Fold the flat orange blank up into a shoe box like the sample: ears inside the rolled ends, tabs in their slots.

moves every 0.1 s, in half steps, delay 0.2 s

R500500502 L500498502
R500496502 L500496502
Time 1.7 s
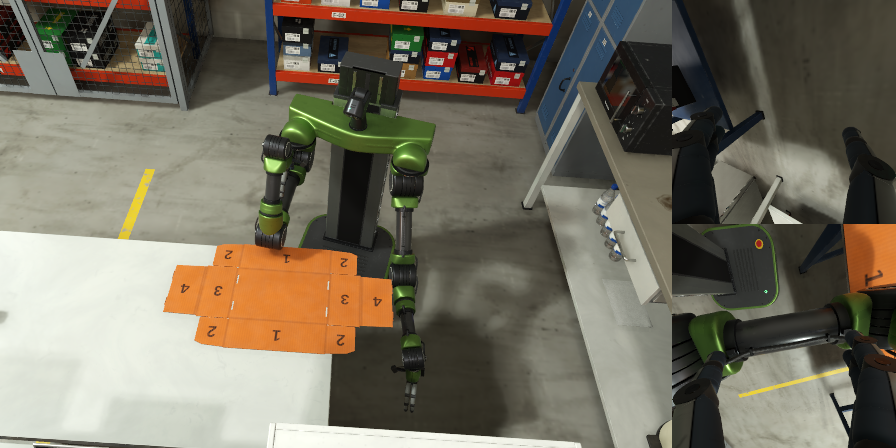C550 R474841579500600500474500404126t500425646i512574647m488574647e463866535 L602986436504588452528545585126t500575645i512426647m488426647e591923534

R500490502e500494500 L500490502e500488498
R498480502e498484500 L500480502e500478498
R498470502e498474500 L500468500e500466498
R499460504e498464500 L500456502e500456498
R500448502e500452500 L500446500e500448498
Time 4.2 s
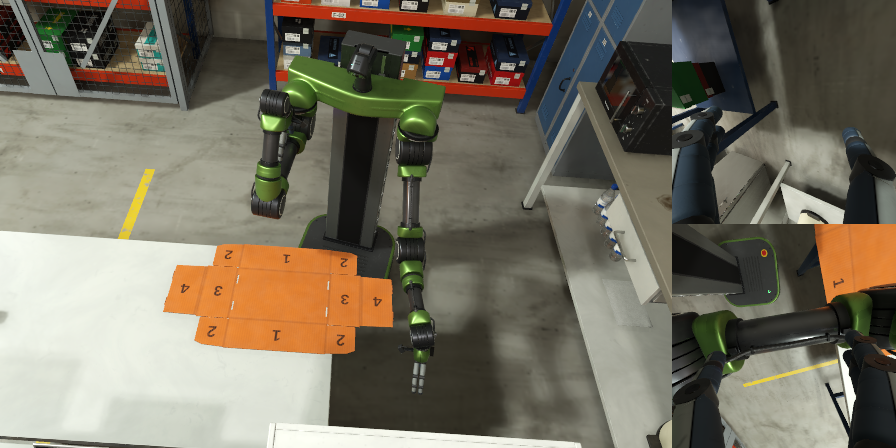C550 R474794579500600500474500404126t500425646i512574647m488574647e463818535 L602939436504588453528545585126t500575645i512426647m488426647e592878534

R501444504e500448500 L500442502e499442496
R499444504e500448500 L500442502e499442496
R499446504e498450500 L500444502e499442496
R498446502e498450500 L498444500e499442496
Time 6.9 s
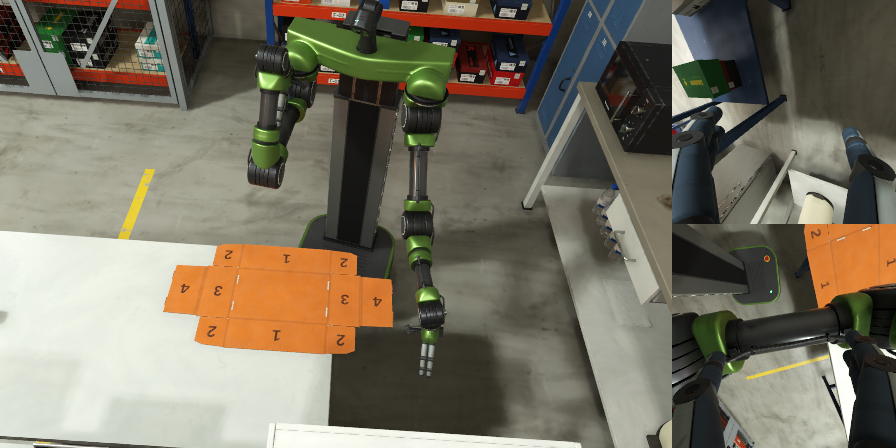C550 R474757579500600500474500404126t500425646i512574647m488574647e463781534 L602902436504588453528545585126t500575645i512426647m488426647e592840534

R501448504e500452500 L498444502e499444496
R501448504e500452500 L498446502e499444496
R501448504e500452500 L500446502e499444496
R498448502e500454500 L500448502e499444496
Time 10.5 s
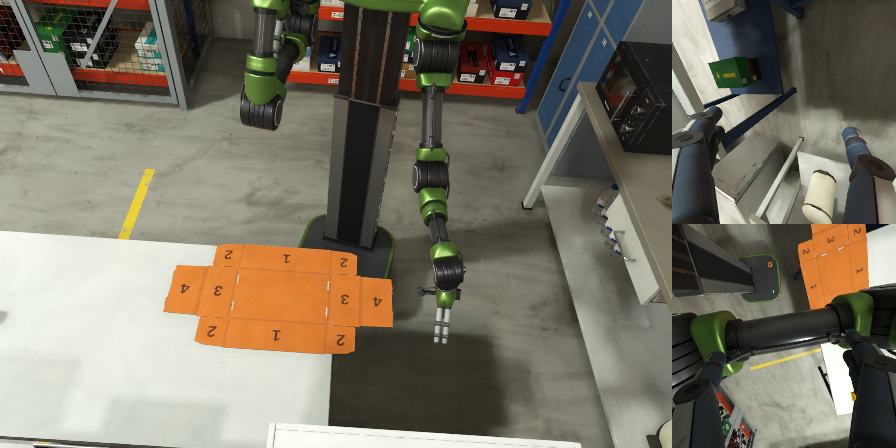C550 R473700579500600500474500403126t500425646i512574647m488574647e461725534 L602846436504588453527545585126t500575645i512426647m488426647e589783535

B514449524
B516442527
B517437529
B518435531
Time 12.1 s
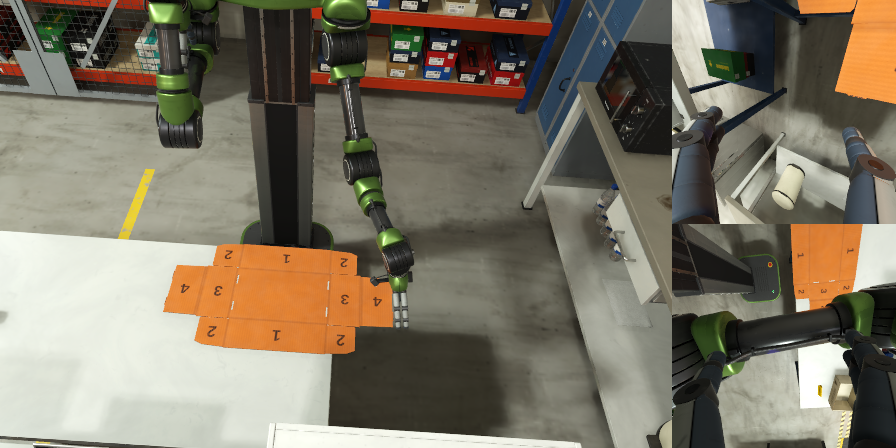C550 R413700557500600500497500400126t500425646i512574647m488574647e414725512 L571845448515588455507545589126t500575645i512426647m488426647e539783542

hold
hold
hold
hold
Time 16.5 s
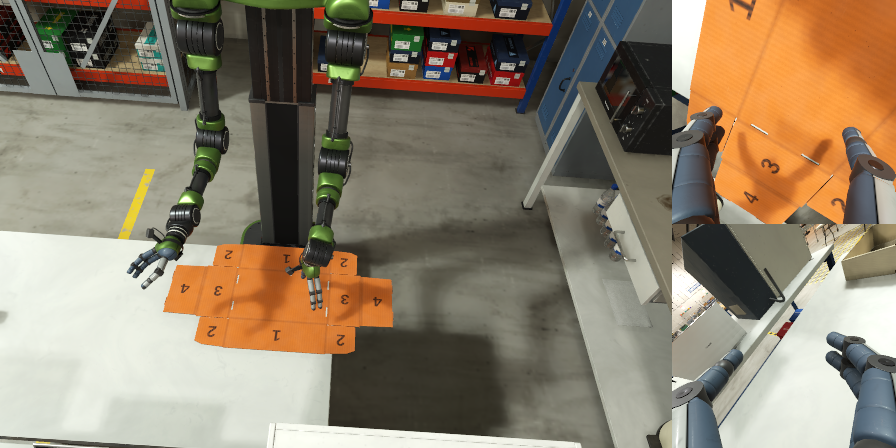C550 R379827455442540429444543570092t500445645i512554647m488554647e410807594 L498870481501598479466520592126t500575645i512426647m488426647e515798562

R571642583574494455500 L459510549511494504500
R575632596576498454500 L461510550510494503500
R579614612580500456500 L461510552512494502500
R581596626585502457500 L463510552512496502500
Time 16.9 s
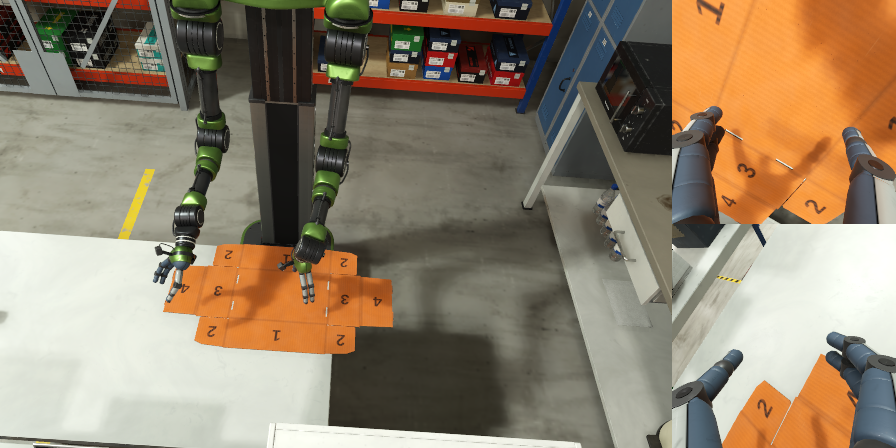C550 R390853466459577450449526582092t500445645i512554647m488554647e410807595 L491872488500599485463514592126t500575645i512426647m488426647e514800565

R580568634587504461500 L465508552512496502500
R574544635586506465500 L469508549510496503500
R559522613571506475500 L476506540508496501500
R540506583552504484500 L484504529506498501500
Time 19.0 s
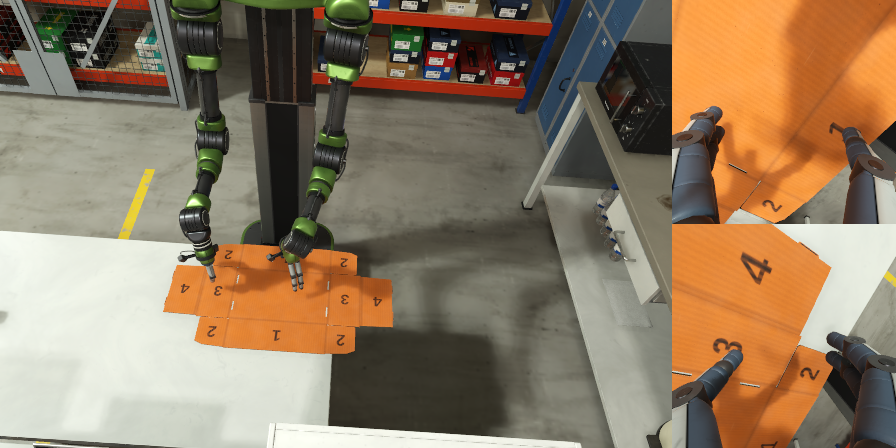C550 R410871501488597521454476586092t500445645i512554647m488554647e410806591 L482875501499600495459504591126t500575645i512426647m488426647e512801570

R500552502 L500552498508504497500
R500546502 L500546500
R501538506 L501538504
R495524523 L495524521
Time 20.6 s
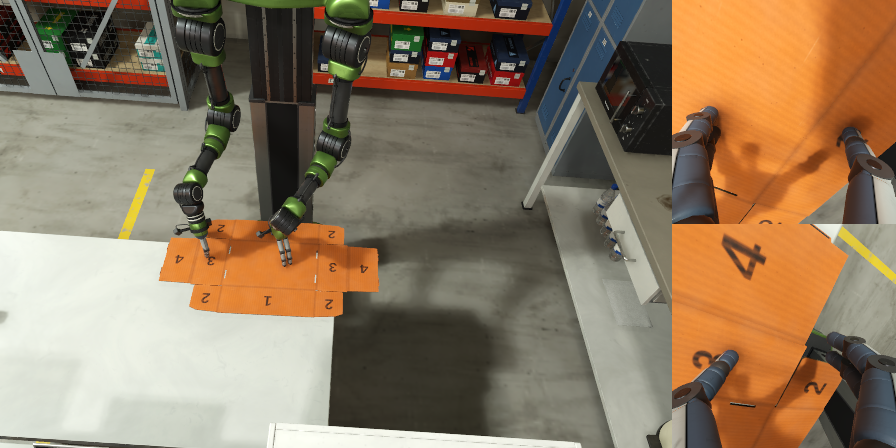C550 R397881537490598518453480586097t500441645i512554647m488554647e416805624 L469885537500600498459502591126t500576645i512423645m488423645e517807594

hold
Rt500511501 Li500510504m500510504
R498512512t500511502 Lt500499500
R498502512t500511502 Li500511504m500511504
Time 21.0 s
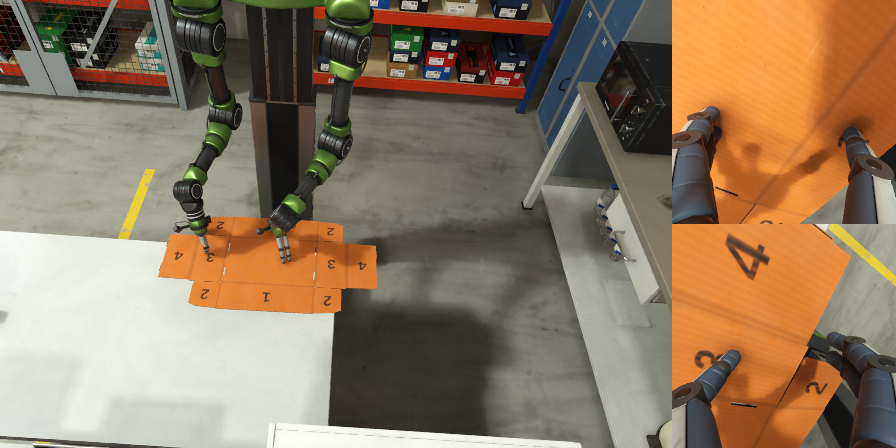C550 R397881538490598518453479586094t500443645i512554647m488554647e416805625 L469885538500600498460502591126t500576645i512424646m488424646e517807595

R497482508t500511502
R505456491 Lt500498500m500512504
R516426457509500505500t500502500 Lt500498501i500512505m500512505
R533418420511498506500t500494499 Lm500513505
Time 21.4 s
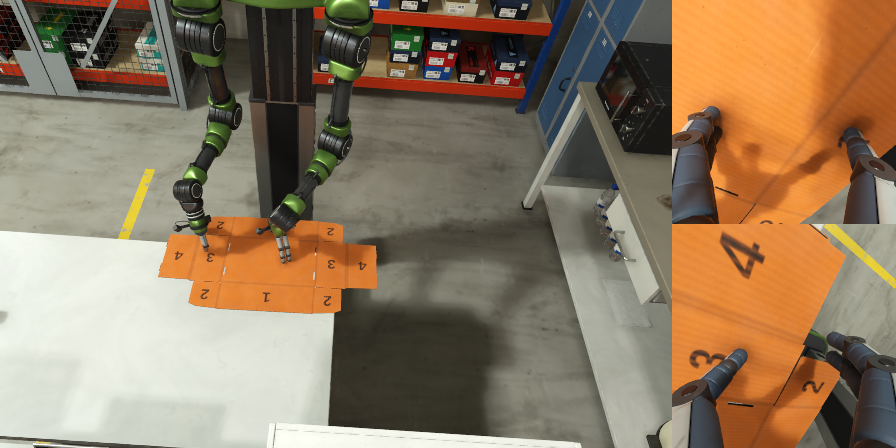C550 R396879539489597521453477585084t500453647i512554647m488554647e416805625 L469885538501600498460502591126t500576645i512424646m488424646e517807595

R547434390515500508500t500492499 Lt500498501i500513505
R558454368517500508500t500493499 L501510508
R564468357517500508500 Li500514504m500513504
R566472355515500508500 Lm500514504
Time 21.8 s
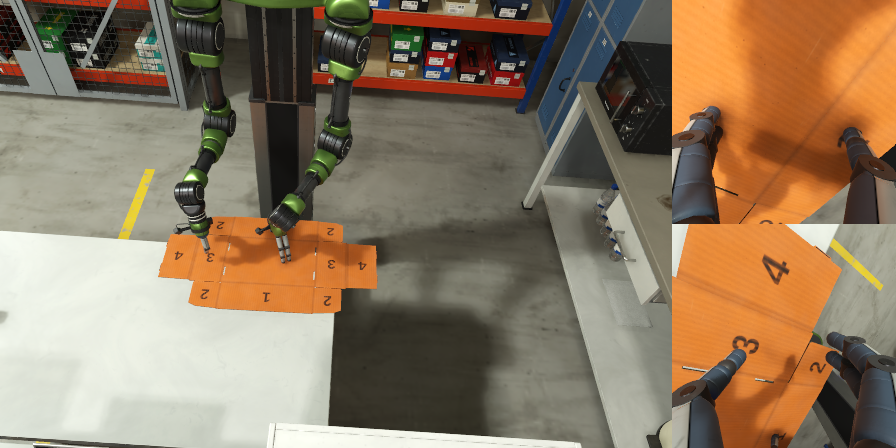C550 R403868524485595527454469583091t500447646i512554647m488554647e411807609 L469885538501600498460502591126t500576645i512424646m488424646e517807595

R566472355516500510500 Lt500497501
R566472357516502510500 L502508512500498502500t500497502i500514504
R566472357515502508500 L500508512494498501500t500496502m500514505
R564474359515500508500 L500506514486498500500
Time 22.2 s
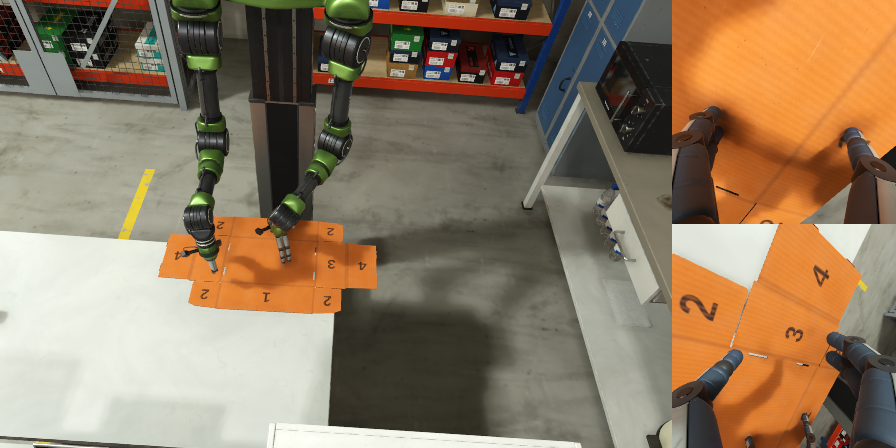C550 R413864501480591536456459580092t500445645i512554647m488554647e412804581 L469885538501600497459503591126t500576645i512426646m488426646e518807596

R561480366515500508500 L500506514480500499500
R551508393511500506500 L500504514476500500500i500508503m500509503
R535552432 L502502512473500498500i500505502m500507502
R518584473502500502500 L502500512473498498500i500503502m500505502
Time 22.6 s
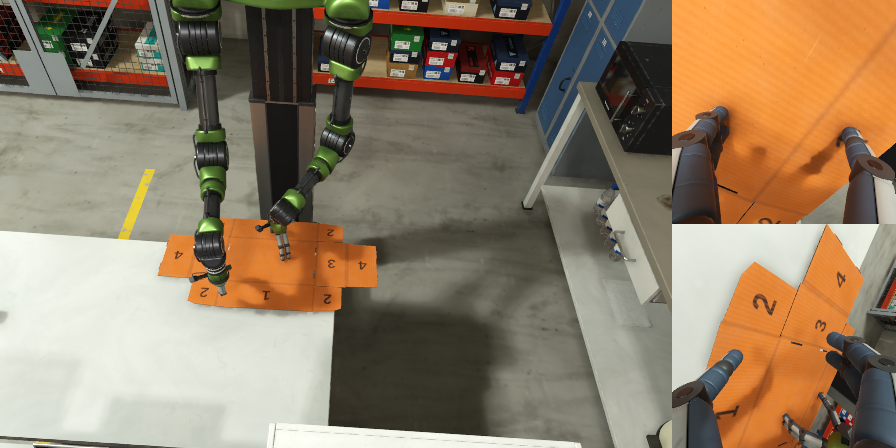C550 R423861479476586544459450576092t500445645i512554647m488554647e418791552 L469885539502599487459513590125t500574646i512433649m488432649e521807601

R508588497 L502498512473498498500i500501501m500502501
R503568506 L501498510478498499500i500499500m500499500
R501538506 L501498506486500500500i500497498m500496498
Lt500501500i500493497m500493497
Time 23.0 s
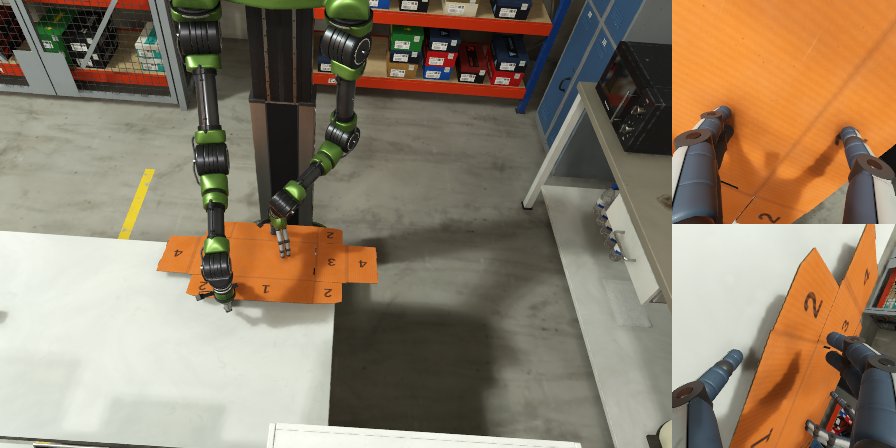C550 R425873475475585546459448575092t500445645i512554647m488554647e420782541 L469885540503596473459526587122t500573646i512434650m488435650e525807607

Lm500493497
Li500495498
R499500504 Lm500497499
hold
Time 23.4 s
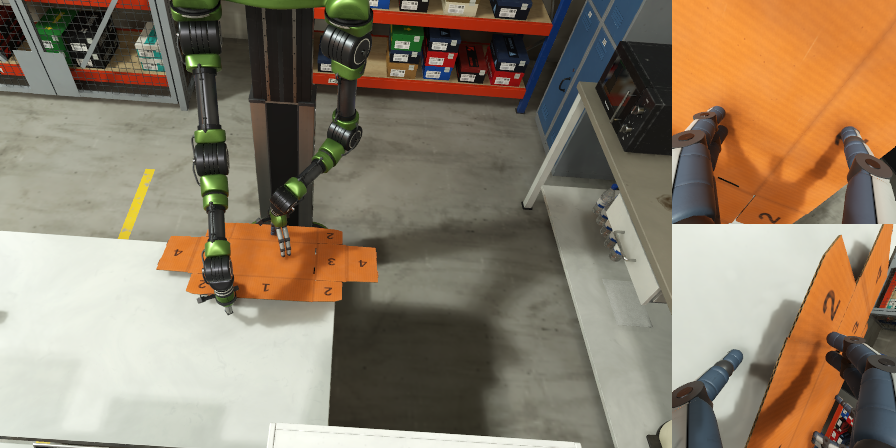C550 R426876475475586545459448575092t500445645i512554647m488554647e421781540 L469884540503595470459528587126t500574646i512427647m488428647e526807608

Lt500501499
L498500502
L498502502
hold
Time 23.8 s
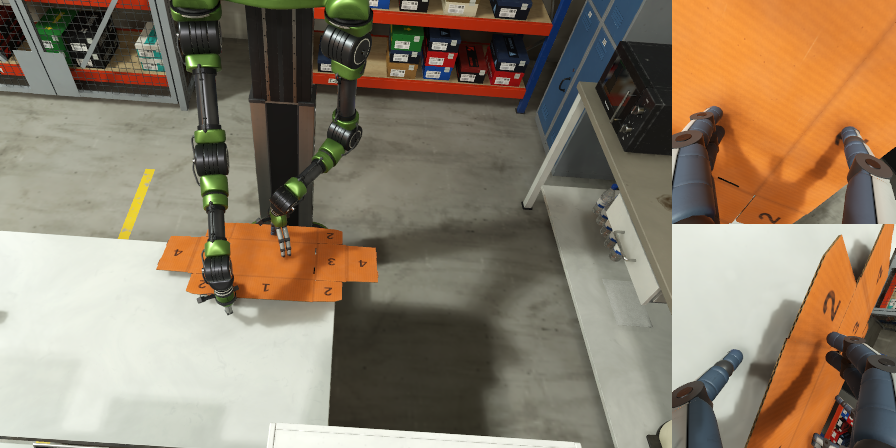C550 R425876475475586545459448575092t500445645i512554647m488554647e420781541 L469884540503595470459528587126t500574646i512426646m488426647e526807608

hold
hold
R500498512
R501498522
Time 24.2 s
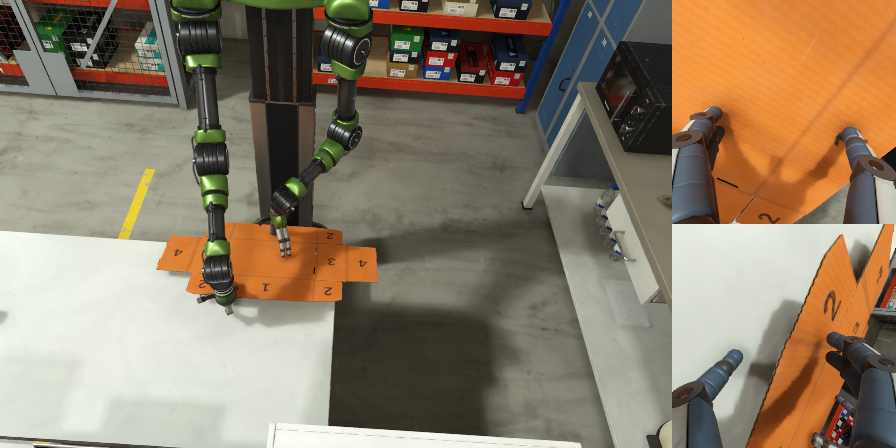C550 R425876475475586545459448575092t500445645i512554647m488554647e420781541 L469885540503595470459528587126t500575645i512426646m488426647e526807608

R501498536 Lt500501500
R502496542 L500498502502500500500
R501492536 L500498500510500501500
R502486526 L502500498521500503500
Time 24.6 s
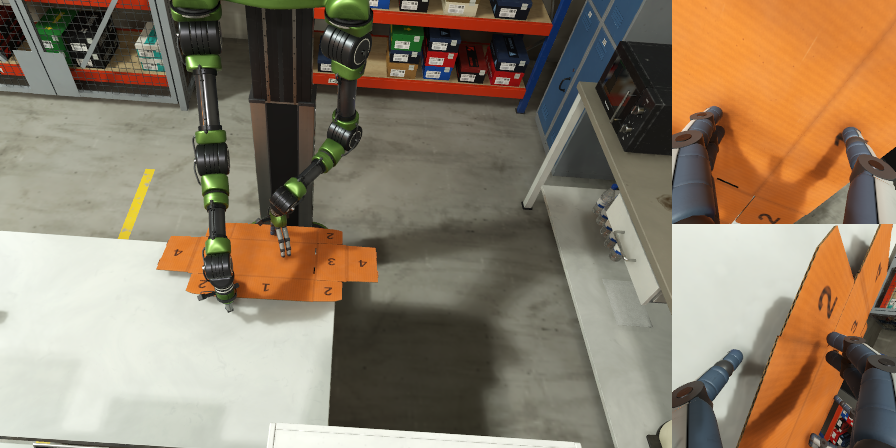C550 R426876479475586545459449575092t500445645i512554647m488554647e420787547 L469885540503596471459528587126t500576645i512426646m488426647e526807608

R500482514 L503500493531502506500
R499482508 L503502492537502507500
R499482504 L503500492542502508500t500499500
R501482506 L503500492542502508500
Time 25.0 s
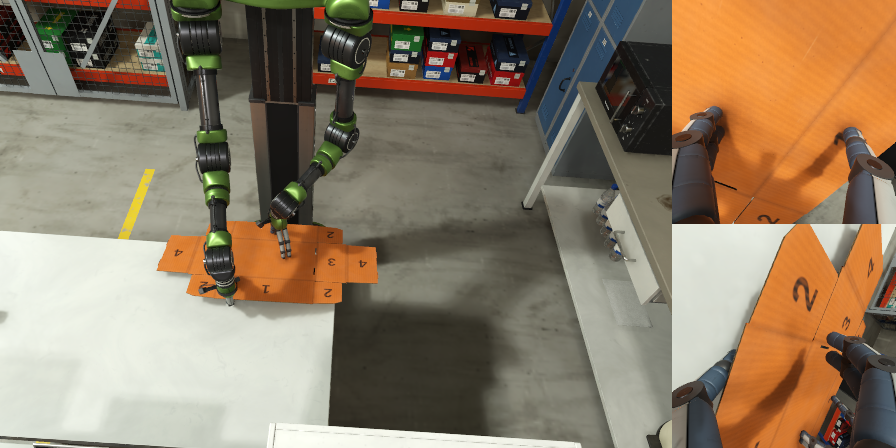C550 R426873483475586545459449575093t500445645i512554647m488554647e419791552 L469885540500599484459515590126t500576645i512426646m488426647e522807603

R501480506 L503504492542502508500
R501478510500498500500 L505510491540502508500
R505460521498492498500 L503512493531502508500i500501501
R510440543495484497500t500501501i500503500m500503500 L503514495
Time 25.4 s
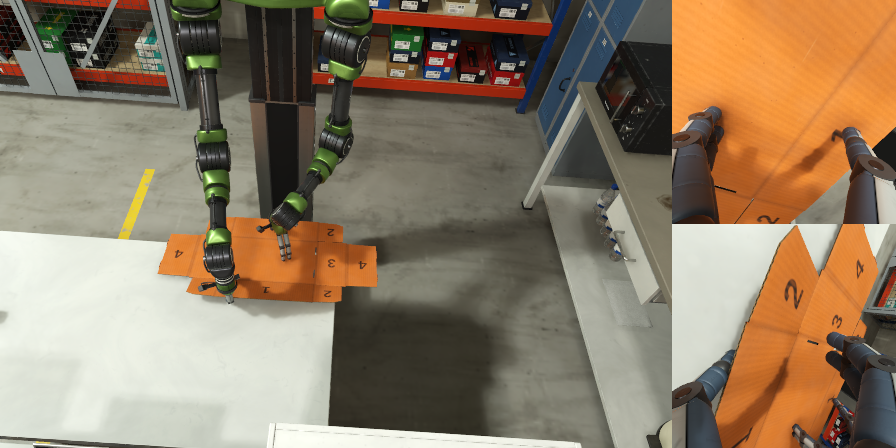C550 R426871484475586545459448575095t500442645i512554647m488554647e419792554 L469883539497600503459496591126t500575645i512426646m488425646e517807595

R514430571491470495500 Lm500501501
R518430592491460493500t500499501i500505500m500505500 Li500500501
R520448606491452491500
R518468613493450491500t500497500i500505500m500505500
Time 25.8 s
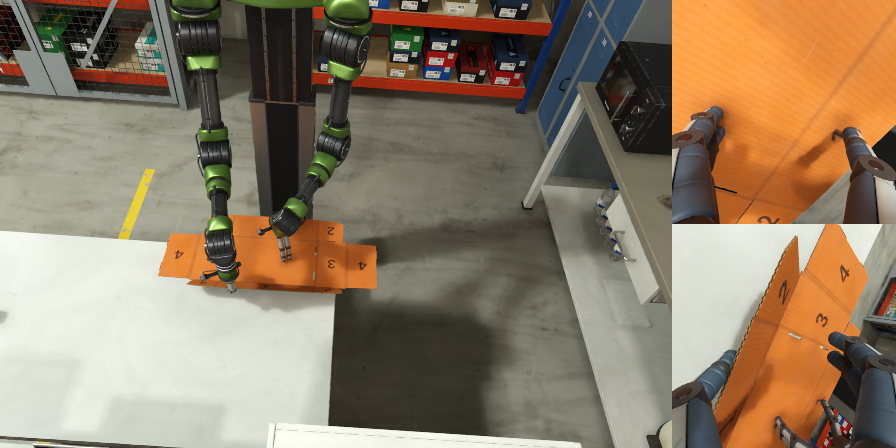C550 R427861492472588538449452572100t500440646i512557647m488557647e418799567 L469883538496600507459492591126t500575645i512427647m488426647e516807593

R519496614492452489500t500498500 L502520500513502504500i500499500
R517516613492456489500t500497500i500504500m500504500
R514530595495466491500i500502500m500502500
R512532571497476490500t500497501i500503500m500503500
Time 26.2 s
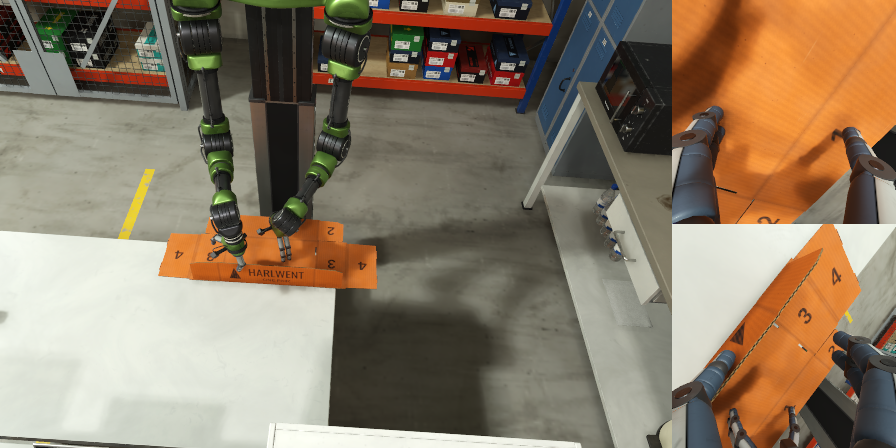C550 R429858509468591525430459559109t500436645i512562647m488562647e415806588 L469882538496600507459492591126t500575645i512427647m488426647e516807593

R519520532495492491500
R528506500492506485500t500496500i500504500m500504500
R541496478487516480500 Li500499499m500501500
R550498468482524474500t500494499i500505500m500505500
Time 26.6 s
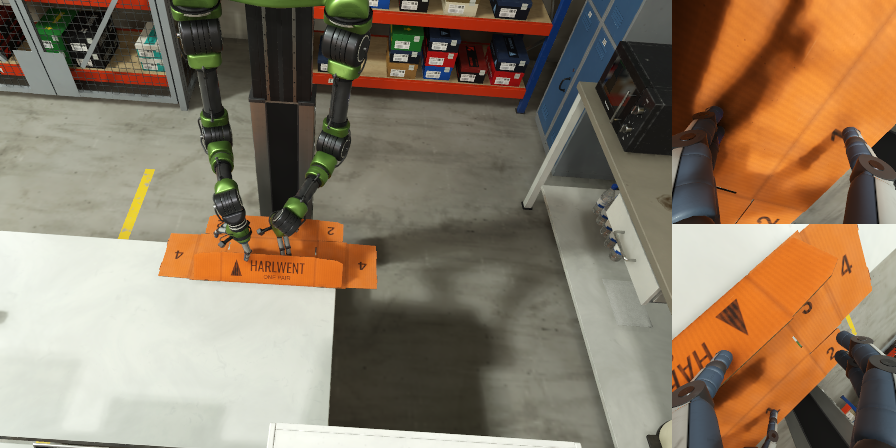C550 R432861517472594519424466555116t500432646i512565647m488565647e412807598 L469883538496600507459492591126t500575645i512426647m488426647e516807592

R558508465478526471500
R562522467471528468500t500494500i500504500m500504500
R562536467467528466500t500496500i500503500m500503500
R560548465465528465500t500497500i500503500m500503500
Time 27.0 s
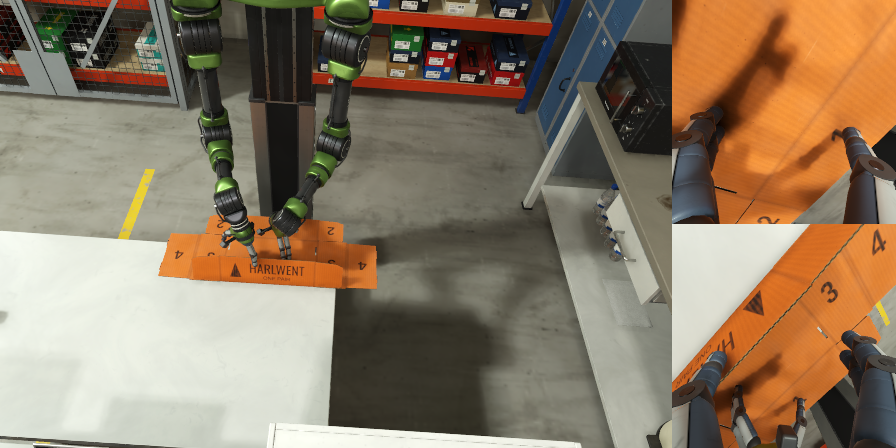C550 R441862512488599511428484568126t500425645i512571647m488571647e412807600 L469883538496600507459492591126t500575645i512426646m488426646e516807592

R550548468467522470500
R539544474472518476500t500501500
R522530483t500502501
Rt500502501
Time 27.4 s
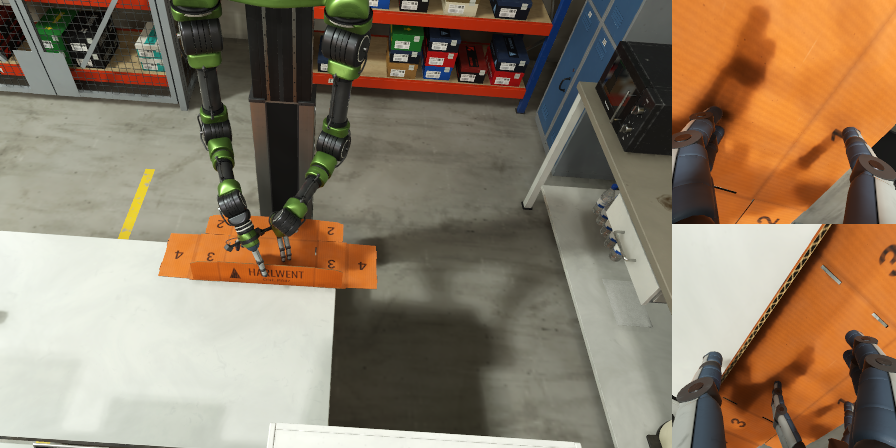C550 R450869506506600493438509578126t500422645i512574647m488574647e411807605 L469883538496600508459492591126t500575645i512426646m488426646e516807592

Rt500502501 Li500498500
R502504498t500503501
hold
hold
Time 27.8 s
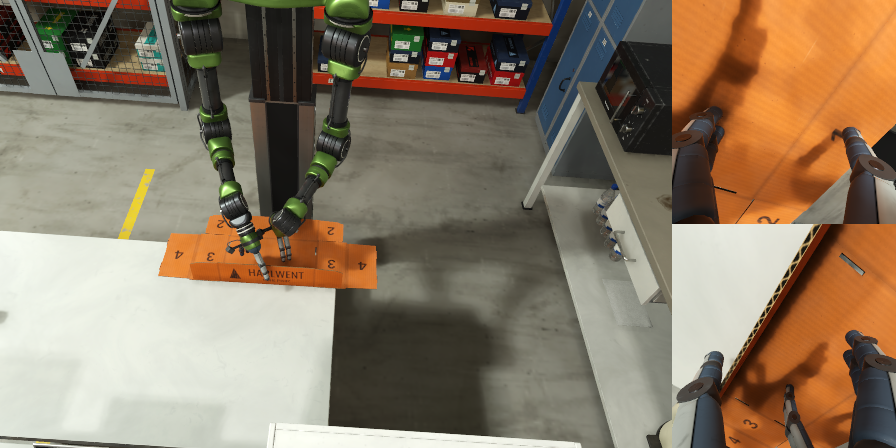C550 R451871505509599489440514579126t500424646i512574647m488574647e410807606 L469883538496600508459492591126t500575645i512426647m488426646e516807592

R506514487493502497500t500502500
R510526474489506494500
R515538461484508490500
R514544458484510488500 L504516499510504503500
R511540466486508490500 L508506503504510501500
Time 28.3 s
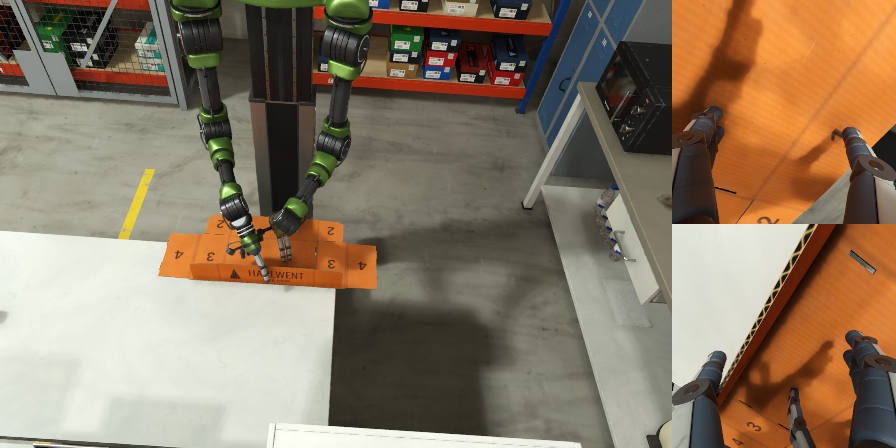C550 R452874502511598485442519579126t500426645i512574647m488574647e411807605 L469883538496600507459492591126t500575645i512426647m488426646e516807592

R507536479489504494500 L517492508496518499500
R503528492491502495500t500500501 L530466514479530495500m500501501
R502524500 L542440526461540494500t500496500i500504500m500505500
R499522506496500499500 L549434547448552493500t500488500i500513500m500512500
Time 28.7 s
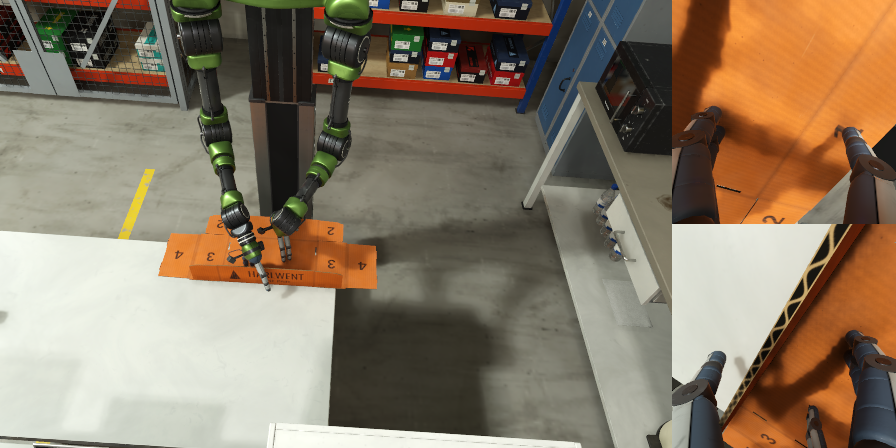C550 R454879497516596478446527580126t500425645i512576646m488576646e411807603 L471882539498600504466496594126t500575645i512425646m488427647e518807595

L555444569445560496500t500488500
Rt500501500i500496502m500496502 L557462585443564500500t500489499i500511499m500509499
Ri500496502 L558476593442564504500t500497500i500502500m500502500
Ri500496502m500496502 L559482599441566509500t500485501i500511501m500511501
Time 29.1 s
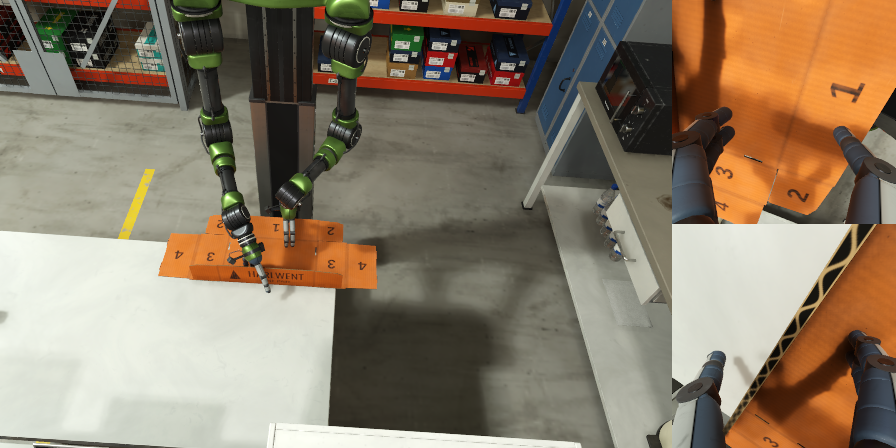C550 R454879497515596478447527580126t500425646i512576646m488576646e412807602 L480872547497597475496525597106t500562646i512439647m488439647e530806615

Ri500496502 L559488599441566511500t500495501i500504501m500503501
Rt500500499i500496502 L554508591445562510500t500487501i500510501m500509501
Ri500496502m500496502 L548538578451554509500t500506499i500497499m500497499
R501520506t500499500 L531582548467536507500
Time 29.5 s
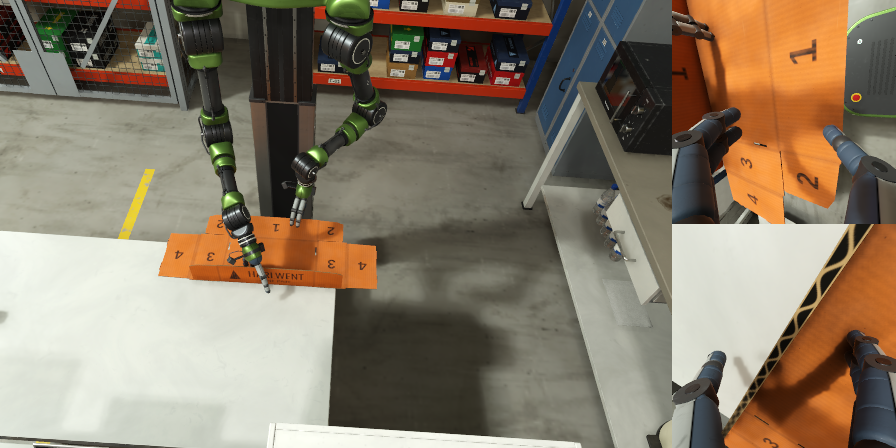C550 R454879497514597478447526581126t500425645i512575646m488575646e412807602 L489870563479584449527555579089t500552647i512446648m488446648e555794636

Ri500496501m500496501 L518612514481520505500
L503600467
L497560436
Ri500495502 L495494440
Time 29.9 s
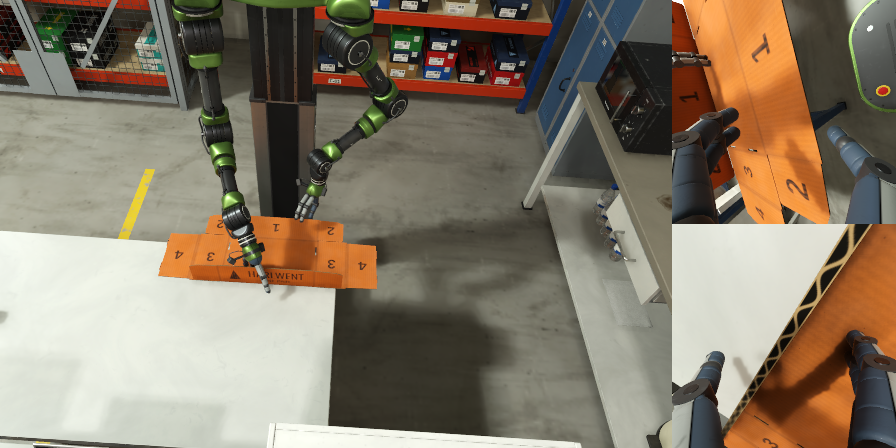C550 R454879497514597479447525581126t500424645i512575646m488575646e412807602 L493885567467574442537567564099t500558646i512443647m488443647e564790635

Rt500501500m500495502 L496438462502500500500m500499500
Rt500502500i500494502m500495502 L497400480504500497500
Rm500495502 L497384482506502497500
Rt500501501 L493384465506510497500
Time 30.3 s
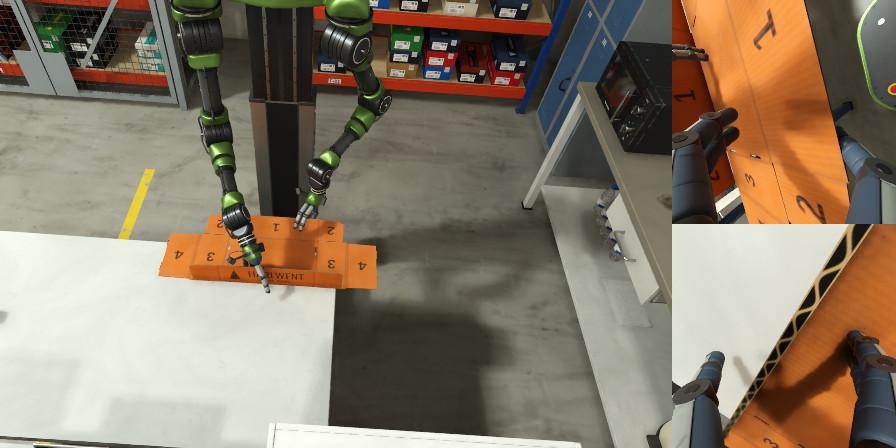C550 R454879497514597479447525581126t500425645i512575646m488575646e412807602 L492880560467575442537567565100t500560645i512442646m488442647e554792642

Ri500494503m500495502 L490388445506520497500
L484400421504530497500
Rm500494502 L484416405502540498500t500496501
L482442387498548500500
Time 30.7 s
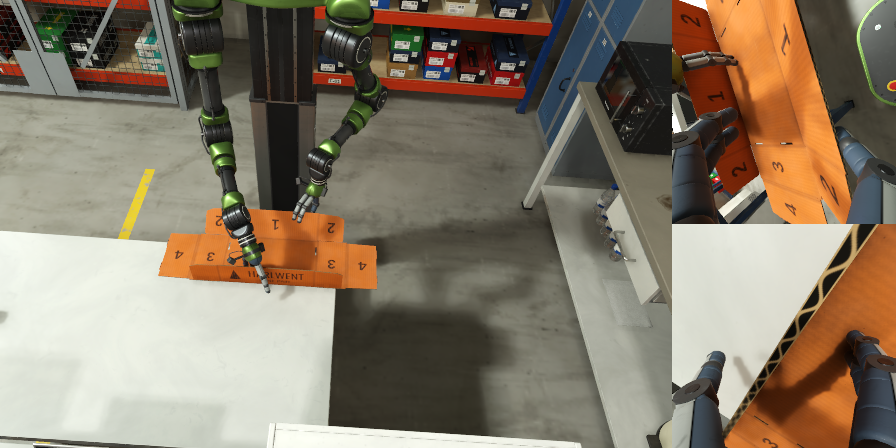C550 R454879497514597479447525581126t500425646i512574646m488574646e412807602 L491862554463577447543564563103t500562645i512442646m488442647e546793645

Rm500495502 L482470377498554502500t500494501
Rt500501500 L484500375496558503500
L485522383497556505500t500493501
L489534409494546503500t500493501
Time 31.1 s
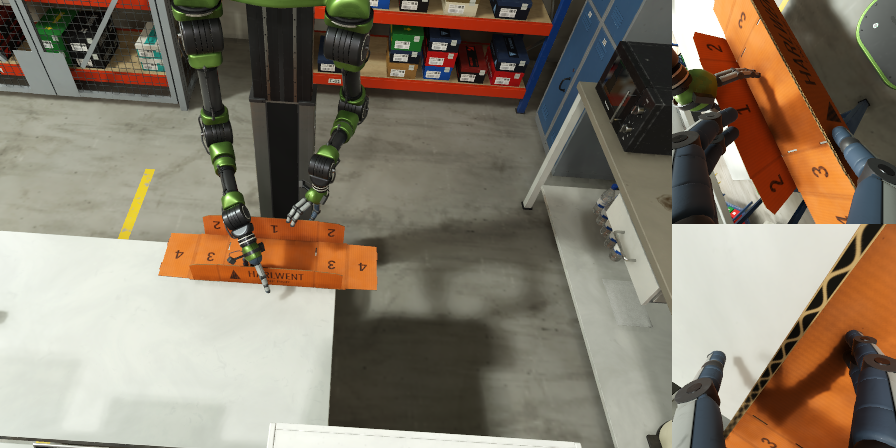C550 R454879497514597478447525581126t500425646i512574647m488573647e412807602 L489855537450576459558565549102t500562645i512442646m488442647e530801633

Rm500496502 L493530438496534503500
L496516472496524503500t500494501
Rm500496502 L498498500496520503500
L503480532495530507500t500497501
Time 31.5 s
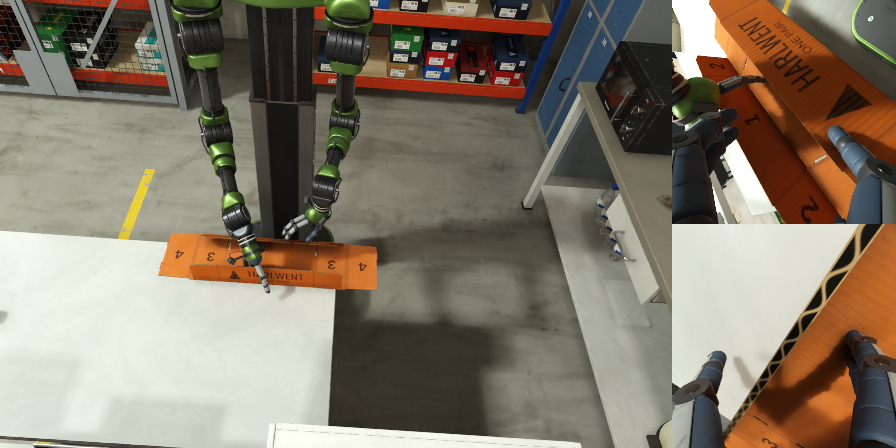C550 R454879497514597479447525581126t500426646i512574647m488573647e412807602 L488859526441575471566566535098t500557645i512442646m488442647e525805621

Rm500497501 L509468559494544511500t500498501
Rt500499500 L520470578494560517500t500500501
L531482586497568521500
L548502580506570525500t500503500
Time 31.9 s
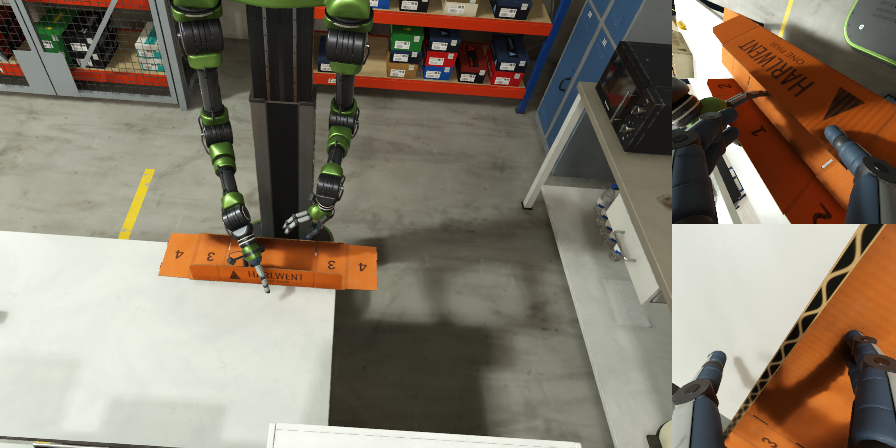C550 R454879497514597479447525581126t500425646i512574647m488573647e412807602 L489855534432571482569570519095t500554647i512442646m488442647e524804626

L567520571517566530500t500503499
L586536560518550530500t500504499
Rt500501500 L601548552514532528500t500504499
Rm500498501 L610556534501510522500t500503499
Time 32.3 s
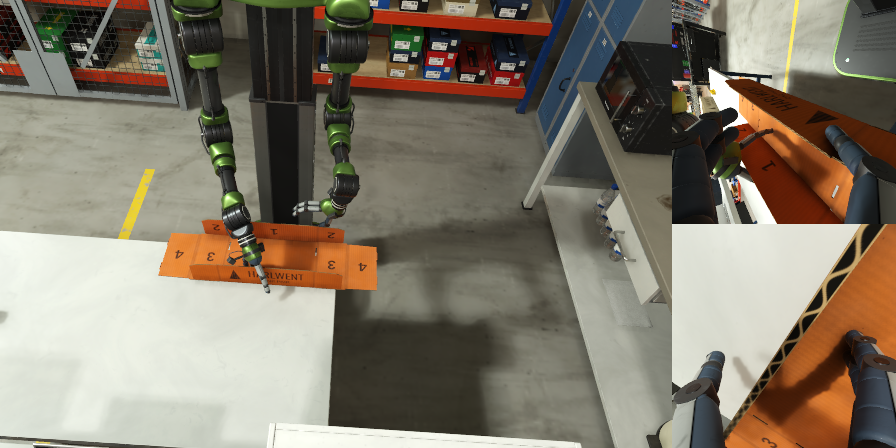C550 R454879497514597479447525581126t500424645i512574647m488573647e412807602 L498857547421560512560580500098t500557646i512442646m488442647e517804625

Rt500501500i500495502 L609554512486492518500
L582534480473484512500
L545508451467482507500
L499482425472488502500t500499500
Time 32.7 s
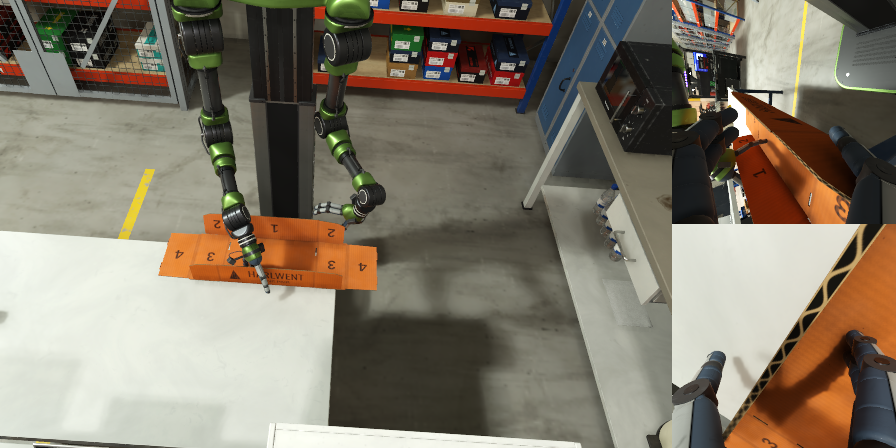C550 R454879497514597479447525581126t500425645i512574647m488574647e412807602 L515864551414550511550587496101t500560645i512442646m488442647e511805618

L461466411
L422462412
L397468428
Ri500494501 L379480457500498500500
